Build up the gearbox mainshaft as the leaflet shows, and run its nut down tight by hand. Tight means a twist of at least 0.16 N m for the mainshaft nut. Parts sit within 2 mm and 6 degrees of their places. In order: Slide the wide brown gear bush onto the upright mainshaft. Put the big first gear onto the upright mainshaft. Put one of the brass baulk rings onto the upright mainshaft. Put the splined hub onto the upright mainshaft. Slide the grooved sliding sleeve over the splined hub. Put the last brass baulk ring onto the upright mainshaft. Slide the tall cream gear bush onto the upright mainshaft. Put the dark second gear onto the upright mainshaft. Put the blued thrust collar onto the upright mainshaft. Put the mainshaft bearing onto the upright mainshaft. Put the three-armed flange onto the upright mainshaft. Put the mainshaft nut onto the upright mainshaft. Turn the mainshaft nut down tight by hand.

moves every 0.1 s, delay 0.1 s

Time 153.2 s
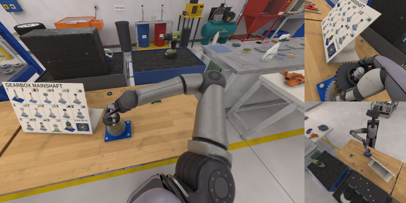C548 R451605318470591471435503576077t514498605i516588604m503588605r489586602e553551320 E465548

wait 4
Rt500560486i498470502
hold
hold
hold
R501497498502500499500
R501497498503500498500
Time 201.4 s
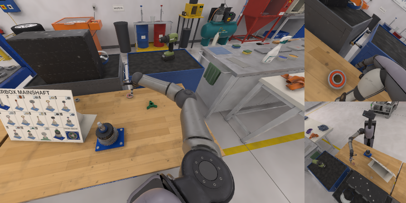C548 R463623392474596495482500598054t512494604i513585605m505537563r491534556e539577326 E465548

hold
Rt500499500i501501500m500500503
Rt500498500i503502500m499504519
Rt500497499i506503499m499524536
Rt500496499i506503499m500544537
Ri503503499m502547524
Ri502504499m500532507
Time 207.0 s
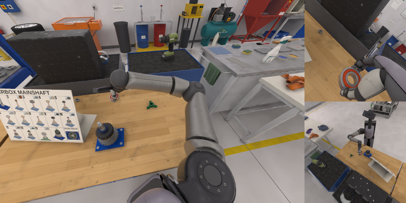C548 R450591341476597491465499594045t512512605i520569605m505570605r492536547e543565325 E465548

R488477436500494499500e481490502
R488484436500494499500
R487494441
R488502448
R490508461
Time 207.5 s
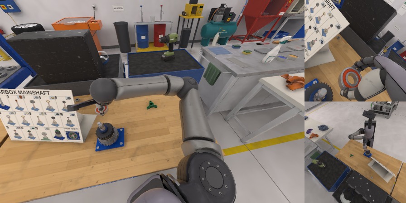C548 R445585317477597490458500591045t512512605i520569605m505570605r492536547e536561326 E465548

R492508473t505535489
R495505485
hold
hold
hold
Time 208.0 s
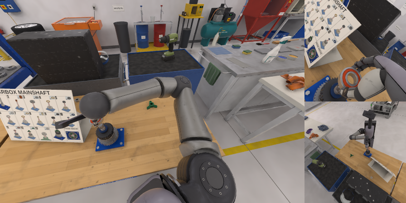C548 R443588307477597489458500591045t514512605i520569605m505570605r492536547e529560326 E465548

R500505498
R500510497501499500500
R501514497
R500514498e500510501
R500514499t502536488m500482496
R500514499
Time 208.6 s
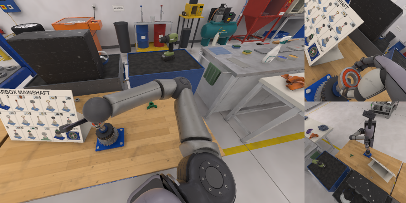C548 R443593307477597490457499590045t514512605i520569605m505570605r492536547e529563326 E465548

R500514499
R500515499
R499517499
R499520499
R500519499
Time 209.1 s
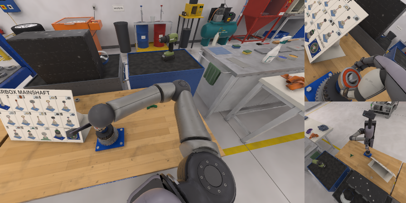C548 R443599307477597490457499590045t513512605i521569605m506570605r492536547e530566326 E465548

R500515499
R500509499
hold
hold
hold
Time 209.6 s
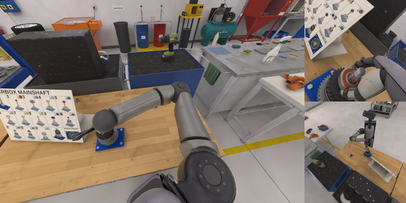C548 R443606307477597490457499590045t513512605i521569605m506570605r492536547e530568327 E465548

Rt501519497i498490499m500491499
Rt499500500i500499500m500499500
Rt500499500i500502500m500501500
Rt500498500i500503500m500503500
Rt500497500i500504500m500504500
Rt500490499i500507500m500508500r500499502
Rt500489499i500509500m500509500r500499504
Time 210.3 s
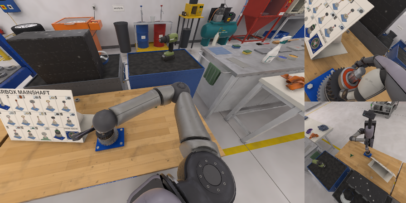C548 R443606307477597490457500590053t513508605i521573605m506574605r492536547e530568326 E465548

Rt500493500i499504500m500505500r500498506
Rt500498500m499499500r500499505
Rr500499504
Rt500501500r500500503
Rt500501500
hold
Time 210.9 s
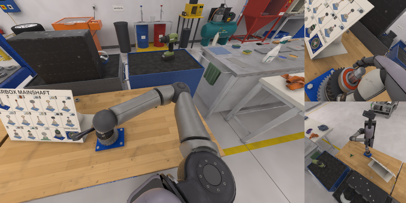C548 R443606307477597490457499590065t512500604i520578605m505578605r492534555e530568326 E465548

hold
hold
R500500499
R500501499
hold
R499500499
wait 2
R503490501e504499500
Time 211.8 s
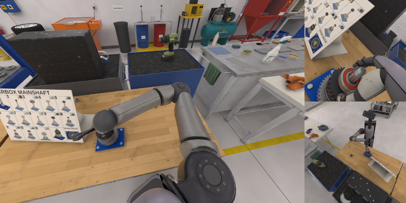C548 R443606307477597490457499590065t512500604i520578605m505578605r492534555e530568326 E465548

R507481503e506495499
R511474504
R515472506500501500500
R524475514500503500500
R533481524501506499500t500504500i500496500m500497500
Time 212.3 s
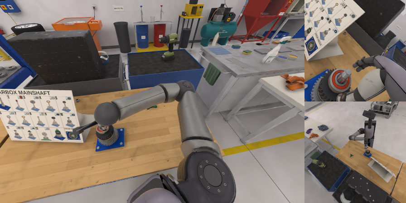C548 R447598309477597490458499591065t512500604i520578605m505578605r492534555e534566326 E465548

R539493534501509499500t500510501m500496500e544501493
R541503539500510499500t500503500i500497500m500497500e547507490
R540512542500510499500t500511500i500495500m500495499r500500499e548513488
R539517542500510498500t500498500i501500500m501500500r500500501
R539521541500510498500t500497500i500501500m500501500
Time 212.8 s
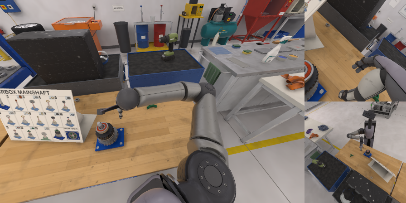C548 R466598328477597494472500596051t513510605i520573605m505573605r492534555e557567322 E465548

R539523540501511498500i500502500r500500501
R540524540501510499500m500501500
R540523539501510499500
R540524539500510499500
R540524539500510499500
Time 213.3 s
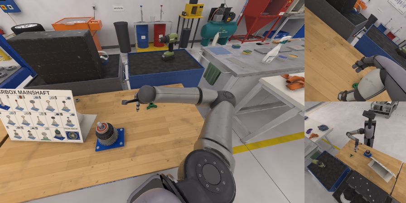C548 R483607344478598497486500599058t512504605i520574605m505575605r492534556e570570315 E465548

R539523539500510499500
R538523537501509499500
R535521534501507499500
R530518529
R523513522
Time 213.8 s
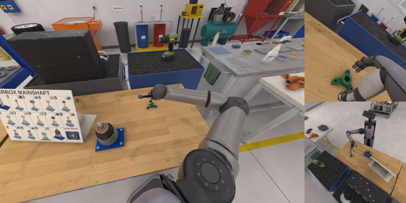C548 R501619363479598500499500600058t512504605i520574605m505575605r492534556e580571308 E465548

R516509515500501500500
R509505508
hold
hold
hold
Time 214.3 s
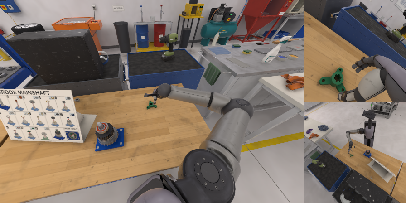C548 R506621367479598500500500600058t512504605i520574605m505575605r492534556e581571306 E465548

R493507503t500504500i500496500m500496500
R487515507i500498500m500498500r500500499
R485524509t501516499i500492500m500492499r500500498
R487527508t500503500i500498500m500498500r500500499e487509510
R492526504t501515498i499491499m500491499r500500499
R496521501t500494500i500502500m500502500r500500501
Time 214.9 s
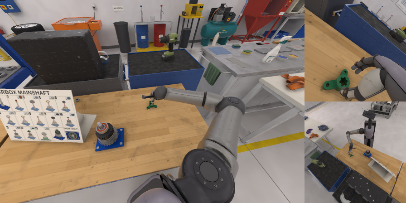C548 R502629370479598500500500600042t513514604i520569605m505569605r492534555e577573310 E465548

R499516500
R499514499
R499509499
hold
hold
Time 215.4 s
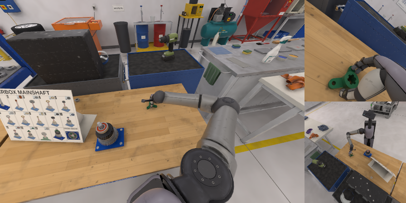C548 R500636370479598500500500600049t513509604i520570605m505571605r492534555e575575312 E465548

Rt500505500i500496500m500496500
R500499499t500506500i500495500m500495500
hold
Rt500504500i500495500m500495500
Rt500504500i500495500m500496500
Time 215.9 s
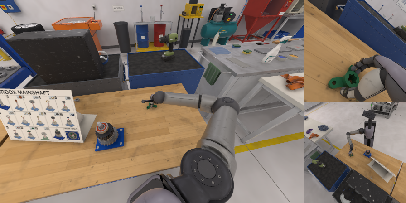C548 R501637370479598500500500600040t513514604i520566605m505566605r492534555e575575312 E465548

Ri500495500m500496500
Rt500504500i500494500m500496500
Rt500504500i500494500m500496500
Rt499500500i500499500m500501500
Rt500513497i499494498m500495498r500500499
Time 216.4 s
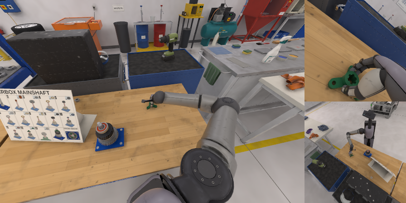C548 R501636370479598500500500600032t513517605i520560606m505562605r492534555e575575312 E465548

Rt502526492i499488496m500489496r500500497
Rt504534486i498483494m499484494
hold
Rt504533487i498482495m499483495r500500498
Rr500500498
Rr500500498
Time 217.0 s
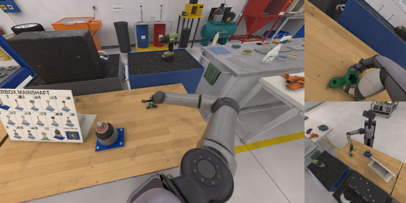C548 R501637370479598500500500600027t513520604i520558605m505561604r492534552e575575312 E465548

hold
Rt504533486m500484494r500500498
R500498499
R500489499
R499477499r500501498
R495464496500499500500
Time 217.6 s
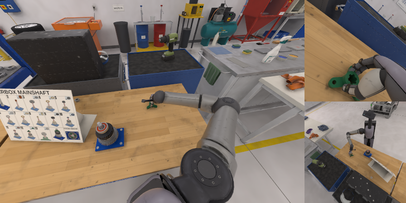C548 R501634370479598500500500600027t513520604i521557605m505560605r492534549e575574311 E465548

R490456490500498500500
R482452481500495500500
R475452472500492500500i496483494r500501499
R468454465500490500500
R464458461500489499500
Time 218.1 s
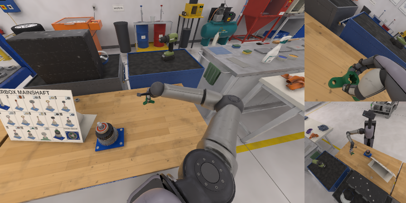C548 R493614361479598498492500600027t513520604i520558605m505560605r492536547e575571312 E465548

R461461459500489500500e483494513
R461463459500490500500e480495514
R461465458500490500500
R460466457500490500500
R459466457500490500500
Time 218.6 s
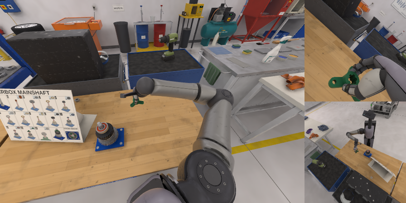C548 R477599345480598496477500597027t513520604i519558605m505560605r492536547e568568316 E465548

R459467457500490500500
R459469456500490500500e458485514
R459471455500490500500e454485512
R458475454500489500500e452486510
R458480454500489500500e452486507
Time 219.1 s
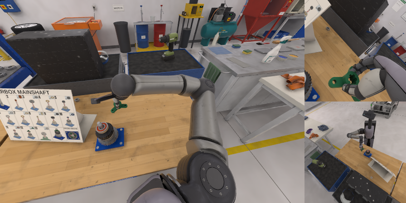C548 R459585326481598493463500593027t513520604i519558605m505560605r492536547e550561323 E465548

R461490457500492500500e454488504
R466499461500495500500e457492501
R475507471
R483510480
R491507489t502533486
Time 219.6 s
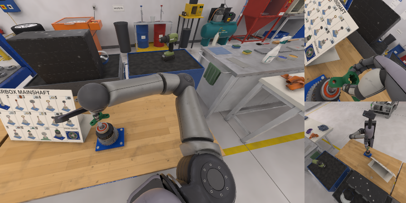C548 R444584309482598491454500589027t514520604i519558605m505560605r492536547e531557325 E465548

hold
hold
hold
R500506498502497500500
R500512497503495499500
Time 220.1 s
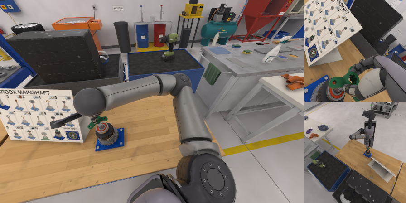C548 R442585307482598491454500589027t512520604i519558605m505560605r492536547e528557325 E465548

R500515497503496499500
R500514498
R499513498
R499512499
R500508499
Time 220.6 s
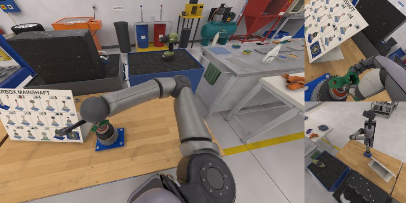C548 R442593307483598493450497587027t512520604i519558605m505560605r492536547e528560326 E465548

hold
hold
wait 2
R499500498
hold
R499501498
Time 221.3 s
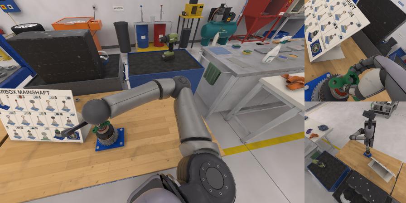C548 R442594307483598493450498587027t512520604i519558605m505560605r492536547e528560326 E465548

R499501499
R499502499
R499502499e500504501
R500503499e498506500
R500504499
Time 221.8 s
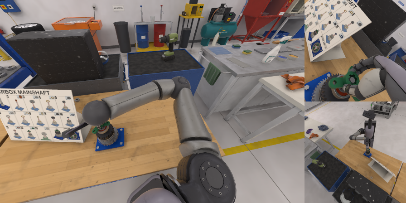C548 R442595307483598493450498587027t512520604i519558605m505560605r492536547e528561326 E465548

R500505499
R500506499
R500506499
R500505499
R499505499
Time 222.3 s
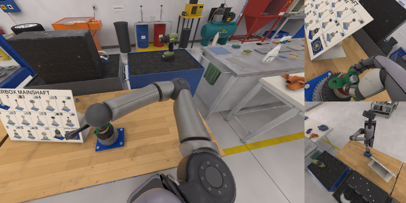C548 R442598307483598493450498587027t512520604i519558605m505560605r492536547e528563326 E465548

R499505498
R500504498
R500502499
hold
hold
R500501499t501517495i499491497m500491497
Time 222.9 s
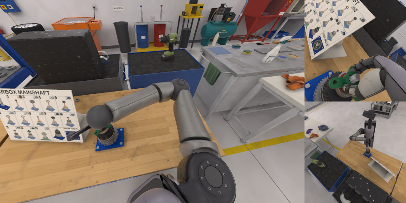C548 R442600307483598493450497587027t512520604i519558605m505560605r492536547e528564326 E465548

Rt500501500i500499500m500499500
Rt500499500i500502500m500501500
Rt500498500i500503500m500503500
Rt500497500i500504500m500504500
Rt500492500i500507500m500508500r500499502
Rt500491500i500508500m500512500r500499504
Rt500494500m501512500r500498506
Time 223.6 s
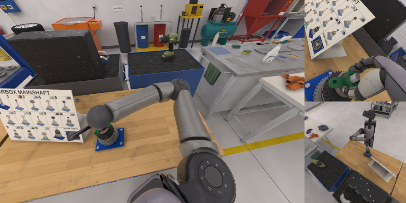C548 R442600307483598493450497587040t512513604i520565606m505566605r492535548e528564326 E465548

Ri500503500m501510500r500499505
Rr500499505
Rm500499501r500500503
Rt500501500m500495501
Rm500494500
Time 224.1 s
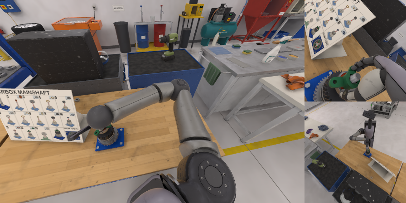C548 R442600307483598493450497587052t512509604i520569605m505577605r492533555e528564326 E465548

Rm500494500
R499500499m500495500
hold
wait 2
R503491500
R507481502
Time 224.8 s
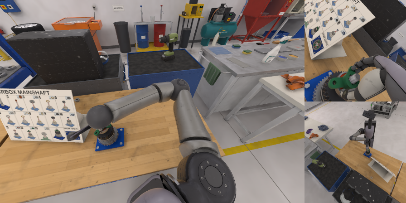C548 R442600307483598493450497587048t512510604i520569605m505571605r492534555e528564326 E465548

R512472506
R515471511
R520476524499502503500e533500499
R524484538497503506500t500496500i500504500m500504500
R526498550496505509500t500487500i500513500m500513500
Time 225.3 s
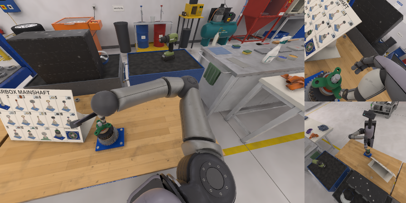C548 R449590313481598493451497587047t512510604i520569605m505569605r492534555e536560326 E465548

R525509555496505509500t500485500i500515500m500515500
R523518556496505509500
R520522556496505509500
R519525556496505509500
R519526556496505509500e525515490
